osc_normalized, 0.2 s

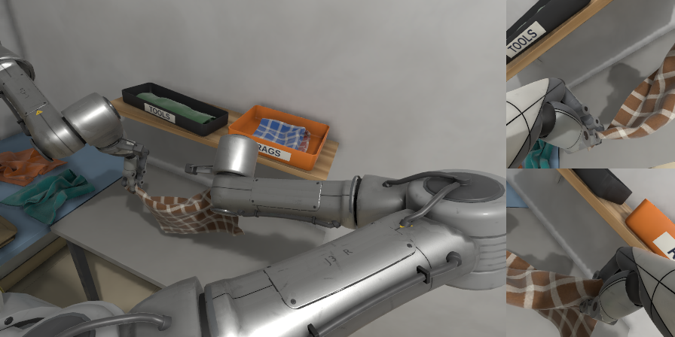R 576 -135 268, 5 0 -100, 94 34 5, 0, tips 17 43 134, 25 55 136, 6 51 135, -11 51 132. L 488 86 273, -14 1 -99, -97 -20 13, 0, tips 17 -43 135, 27 -52 135, 7 -54 137, -12 -51 132. Base. Camera 62 -352 752, 78 25 -57, 38 -91 13

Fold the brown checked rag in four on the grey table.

[0.000, 0.000, 0.000, 0.000, 0.000, 0.000, 1.00, 0.000, 0.000, 0.000, 0.000, 0.000, 0.000, 0.000, 0.000, 0.000, 0.000, 0.000, 0.000, 0.000, 0.000, 0.000, 0.000, 0.001, 0.007, 1.00, 0.000, 0.000, 0.000, 0.000, 0.000, 0.000, 0.000, 0.000, 0.000, 0.000, 0.000, 0.000, 0.000, 0.000, 0.000]
